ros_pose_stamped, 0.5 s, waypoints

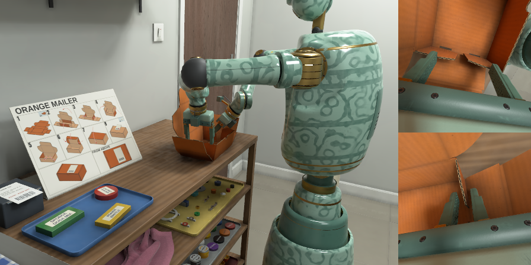R 491 -111 48, 62 3 -78, 6 -100 1, 22. L 458 111 85, 0 -19 -98, -100 -6 1, 92. Base. Camera -98 1323 535, 40 -87 -30, -90 -43 3
right_pose: {position: {x: 0.4911, y: -0.1106, z: 0.0477}, orientation: {x: -0.944, y: -0.028, z: -0.328, w: 0.005}}
right_gripper: {position: 0.0216}
left_pose: {position: {x: 0.4576, y: 0.1109, z: 0.0849}, orientation: {x: 0.726, y: -0.681, z: 0.067, w: 0.068}}
left_gripper: {position: 0.0920}
base: {forward: 0.0000, left: 0.0000, turn_left: 0.000}

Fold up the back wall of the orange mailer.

right_pose: {position: {x: 0.4852, y: -0.1107, z: 0.0553}, orientation: {x: -0.946, y: -0.031, z: -0.321, w: 0.003}}
right_gripper: {position: 0.0223}
left_pose: {position: {x: 0.4561, y: 0.1116, z: 0.0739}, orientation: {x: 0.725, y: -0.682, z: 0.062, w: 0.068}}
left_gripper: {position: 0.0927}
base: {forward: 0.0001, left: -0.0001, turn_left: 0.000}
